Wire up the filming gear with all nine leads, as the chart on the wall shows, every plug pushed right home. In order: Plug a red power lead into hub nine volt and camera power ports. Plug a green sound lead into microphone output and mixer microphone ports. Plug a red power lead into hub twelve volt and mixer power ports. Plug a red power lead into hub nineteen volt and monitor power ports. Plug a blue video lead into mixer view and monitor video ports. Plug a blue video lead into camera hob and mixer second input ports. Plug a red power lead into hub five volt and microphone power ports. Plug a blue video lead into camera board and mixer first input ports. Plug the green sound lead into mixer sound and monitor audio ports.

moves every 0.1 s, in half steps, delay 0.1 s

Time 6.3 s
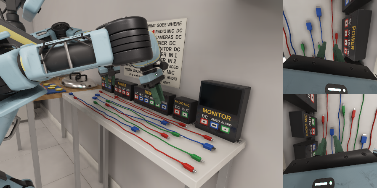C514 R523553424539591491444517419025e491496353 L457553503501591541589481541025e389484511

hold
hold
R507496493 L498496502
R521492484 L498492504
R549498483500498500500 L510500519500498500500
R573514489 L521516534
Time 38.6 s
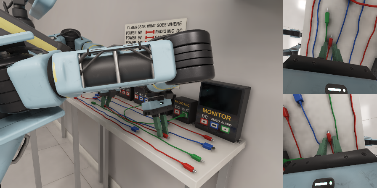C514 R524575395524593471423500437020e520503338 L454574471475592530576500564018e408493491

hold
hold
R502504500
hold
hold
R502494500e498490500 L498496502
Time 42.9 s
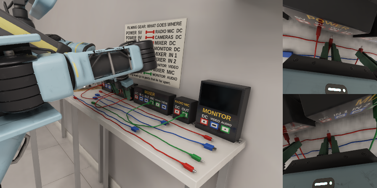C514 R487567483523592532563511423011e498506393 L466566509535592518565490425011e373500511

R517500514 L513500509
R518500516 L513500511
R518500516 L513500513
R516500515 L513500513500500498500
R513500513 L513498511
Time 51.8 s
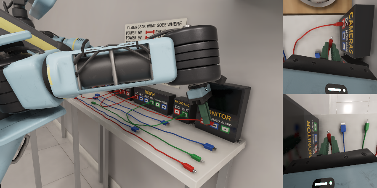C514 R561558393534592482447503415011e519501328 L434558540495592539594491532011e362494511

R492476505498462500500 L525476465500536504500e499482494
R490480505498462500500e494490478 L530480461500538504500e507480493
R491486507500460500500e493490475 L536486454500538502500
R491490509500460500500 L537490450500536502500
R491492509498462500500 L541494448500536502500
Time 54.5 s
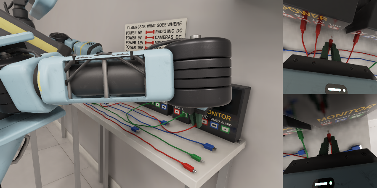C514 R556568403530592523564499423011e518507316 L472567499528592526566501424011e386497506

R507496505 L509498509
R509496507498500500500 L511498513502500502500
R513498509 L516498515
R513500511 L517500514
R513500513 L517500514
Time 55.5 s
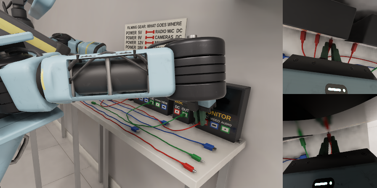C514 R561567406529593521563498423011e520507323 L478566505526593526566503425011e391498504

R520500518 L522500516502502496500
L517500512
R516500515
R513500513
R509500507 L511500507
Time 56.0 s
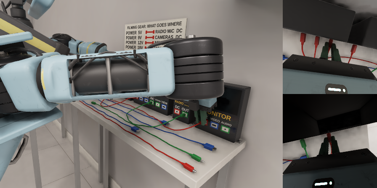C514 R562567407529593521563498423011e520507324 L478566505525593525565503424011e392499504

R502500504 L504500502
R500500502
L504498502
hold
hold
L500500500500500500500
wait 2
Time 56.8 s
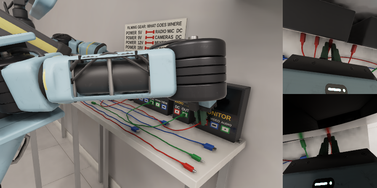C514 R562567407530593522563498423011e520507323 L478566505526593526565503424011e390498505

hold
R502498502502500500510 L500500500500500500510
R502498502502500500509 L500500500500500500509
hold
hold
R498498498 L500496500
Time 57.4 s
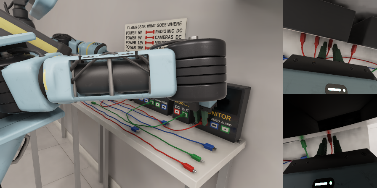C514 R562567407530592523563498423020e520507323 L478566505527593526565503424020e390498505

R498488498 L500488500500500498500
R494474499 L498472498
R482456504500504500500 L491456495502496498500
R473448507498512500500 L483448494500488500500
R467454511498522500500 L479454494500476500500
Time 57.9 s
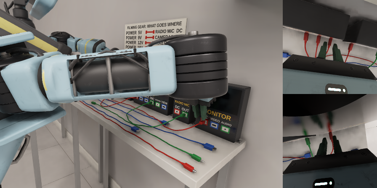C514 R559559408531592522560498420020e519504322 L477558504527592527568502427020e388494505

R467466513500532500500 L479468494500466500500
R467476515500536500500 L481478496500462500500
R469484515500536502500 L484484498498460500500
R468488517500536502500 L482488498498460500500e511480487
R468488517500536500503e498478538 L481490496500462502503
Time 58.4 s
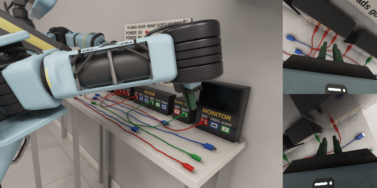C514 R550552412536592511532499405020e519499330 L471551503516593534589501455020e389489502

R466490517500536500500e496476541 L481490496500462500500
R466494519500536500503 L480494496500460500500
R464498520498536502500 L480498498500460500500
R464496522500536502500 L482496498500462500504
R466498521500538500500 L480500498498462500500
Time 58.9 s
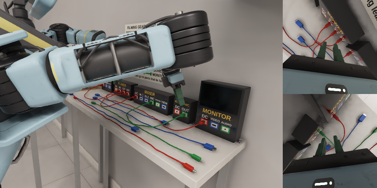C514 R541550417538592499499499400025e518494341 L466550502503592538599501489027e391486500

R464500522500536500503 L480502496500462500500
R464502522500536500500 L480504498500462500500
R466504519500536502500 L482504498500462500500
R468504519500536502500 L484504498498460500500
R468506519500536500500 L483506496498460500503
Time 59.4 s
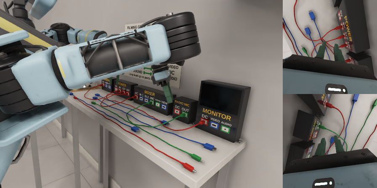C514 R531551423535593486465499406028e516493354 L461550502490593536597500526027e393486499

R470506519500536500500 L484508498500462500500
R470506519500536500500 L484508500500462502500
R472508517500536500500 L484508500500462500500e508498495
R474510517500534500500 L484510498500466500500
R475512516500528500500 L486512497500470500500
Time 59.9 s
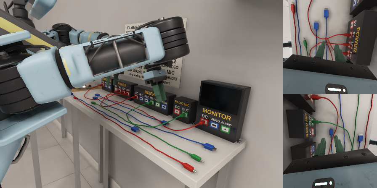C514 R524553428529592475436500423028e513494365 L456553501478593531582500557030e395486498

R477514514500520502500 L488514499500478500500
R481514512e493502515 L490516499500488500500
R487512507500504500500e495500511 L494514499
Re497498506
L500500500
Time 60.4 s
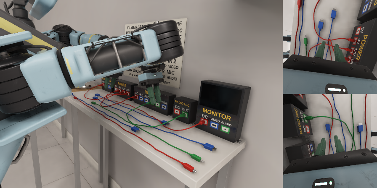C514 R519556431526593473429500430028e511495369 L454556501475593529575500566030e395488499

hold
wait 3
B501496500
B500489500
B500480499
R504502496 B500474499
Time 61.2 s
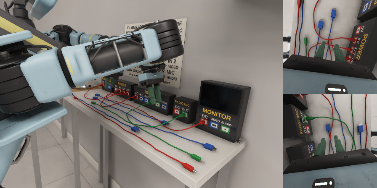C514 R521556429526593473429499430028e514495366 L456556499475593528575500566030e398488495

B500473499
B500476499
B500482500
B500491500
hold
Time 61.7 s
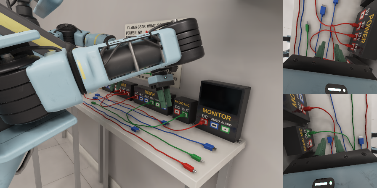C514 R530556419526593473429500430028e521495357 L465556489475593529576500565030e405488487

hold
hold
hold
hold
hold
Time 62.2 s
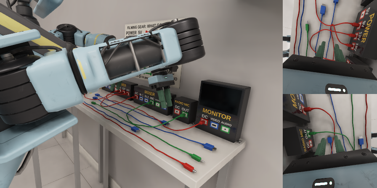C514 R530556419526593473429500430028e521495358 L465556489475593529576500565030e405488487

hold
R492494499 L494494497
R484488500 L491488491
R474484517 L491480493
R469488535 L496484500
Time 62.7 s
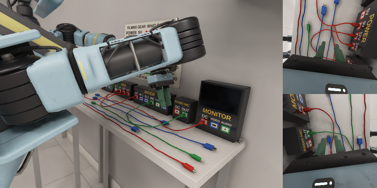C514 R527554419526593473429500430028e520494359 L464554488475593529576500565030e404486487

R479520536 L503516506
R494552525 L507550507
R501552514 L507554505
R503532506502500500500 L504534502
R500514502 L500514500
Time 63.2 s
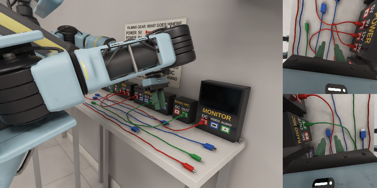C514 R524561426526593473429499430028e519499365 L464561489475593529576500566030e406491488

hold
R500500500
hold
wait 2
R504508498500500500497
R510520497500502500500
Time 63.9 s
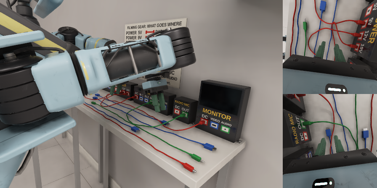C514 R524563426526593473429500430025e519499365 L464562489475593529576500565030e406491488

R514536495
R515546492500504500500
R513544491
R509534491
R505520493
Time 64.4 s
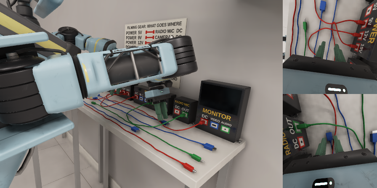C514 R528573424526593473427500432025e521505364 L464562489475593529576500565030e406491488

R502510498
hold
R500502500
R500500500500500500475
hold
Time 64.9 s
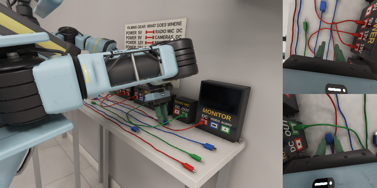C514 R528575424526593473427500432022e521505364 L464562489475593529576500565030e406491488

hold
hold
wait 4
R498490502 L500484498
R496472502 L501466494
R494442505 L508442481
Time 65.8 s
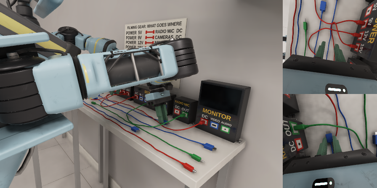C514 R528573424526593473427500432019e521504364 L464560489475593529576500565030e405489488

R492418505e490452497 L519430468
R497406494 L539434450
R508408481 L556456438e555480450
R528424459 L568486435e567496445
R546444441 L567508441498500500500e565512449
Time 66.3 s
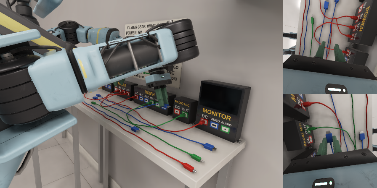C514 R528551422526593473427500432019e520492358 L474545477476593529576499565030e416484477

R559466430 L554524453
R563480425 L541530468500500500500
R565488423 L530532479
R567492423 L523530486
R569496425 L517528490
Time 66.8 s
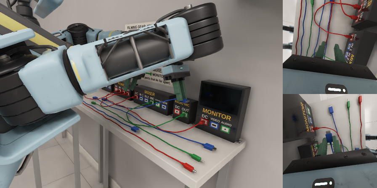C514 R544544402525593473427500432019e526491338 L486552467475593528575500566030e427490469

R567498425e509504433 L511528493
R567498425e505502433 L510528495
R565498425e504506437 L508526495
R565500427500500498500e502510441 L506524497
R562500434 L504522500
